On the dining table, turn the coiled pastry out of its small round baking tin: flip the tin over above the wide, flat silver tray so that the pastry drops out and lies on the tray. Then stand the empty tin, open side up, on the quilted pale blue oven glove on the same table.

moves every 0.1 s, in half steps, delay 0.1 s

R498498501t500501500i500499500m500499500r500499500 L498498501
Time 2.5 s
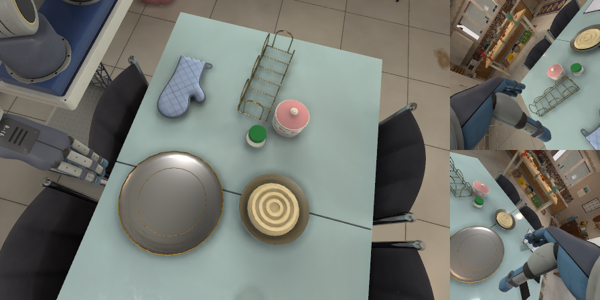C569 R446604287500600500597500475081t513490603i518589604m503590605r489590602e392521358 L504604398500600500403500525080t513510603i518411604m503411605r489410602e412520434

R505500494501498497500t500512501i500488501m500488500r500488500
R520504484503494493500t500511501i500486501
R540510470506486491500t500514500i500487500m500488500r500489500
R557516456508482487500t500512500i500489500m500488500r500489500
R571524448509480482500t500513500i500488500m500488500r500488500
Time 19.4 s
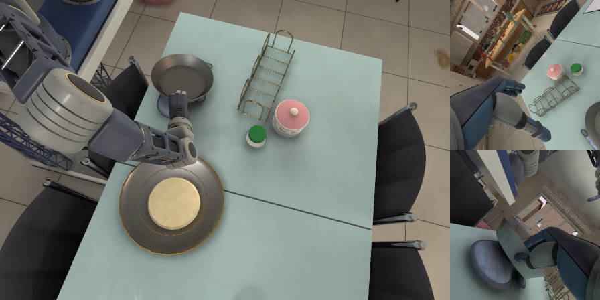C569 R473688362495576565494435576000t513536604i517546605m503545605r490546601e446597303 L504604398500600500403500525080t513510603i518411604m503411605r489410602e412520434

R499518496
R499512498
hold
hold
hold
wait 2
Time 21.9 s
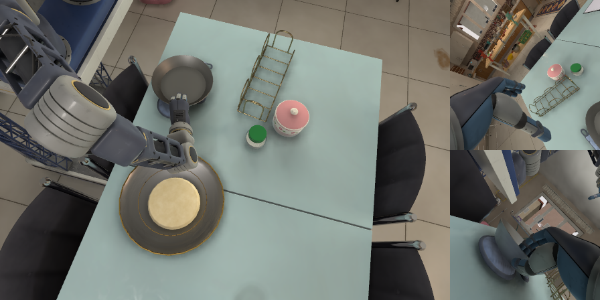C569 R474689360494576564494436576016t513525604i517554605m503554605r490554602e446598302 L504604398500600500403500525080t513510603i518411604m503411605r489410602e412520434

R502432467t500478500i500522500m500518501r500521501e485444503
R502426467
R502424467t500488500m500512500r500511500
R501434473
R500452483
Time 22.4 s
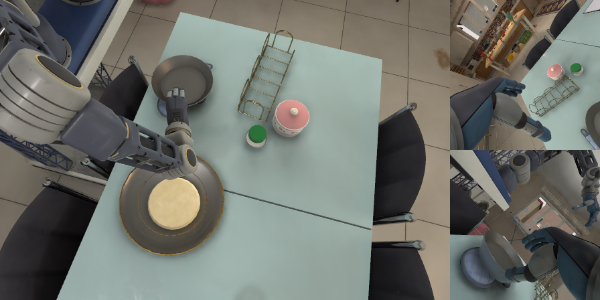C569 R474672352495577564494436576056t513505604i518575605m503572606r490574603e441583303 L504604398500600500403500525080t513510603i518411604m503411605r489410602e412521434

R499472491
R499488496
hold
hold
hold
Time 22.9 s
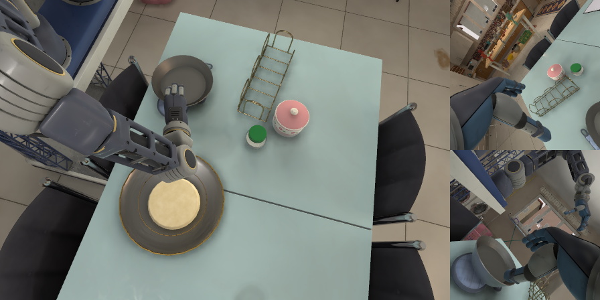C569 R475665349495576564494436576060t513503605i518575605m503576605r490576602e438578303 L504604398500600500403500525080t513510603i518411604m503411605r489410602e412521434

hold
hold
hold
hold
hold
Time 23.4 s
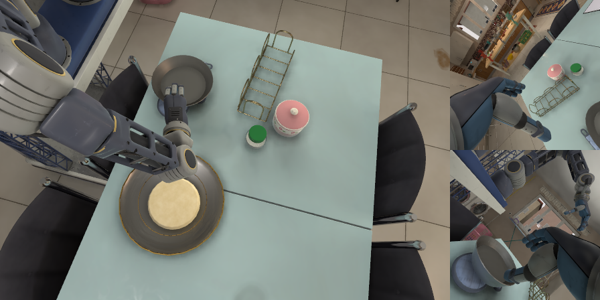C569 R475665349495576564494436576060t513503605i518575605m503576605r490576602e438578303 L504604398500600500403500525080t513510603i518411604m503411605r489410602e412521434

hold
hold
hold
hold
hold
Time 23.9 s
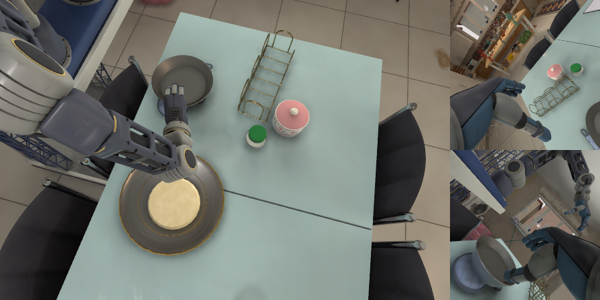C569 R475665349495576564494436576060t513503605i518575605m503576605r490576602e438578303 L504604398500600500403500525080t513510603i518411604m503411605r489410602e412521434

done
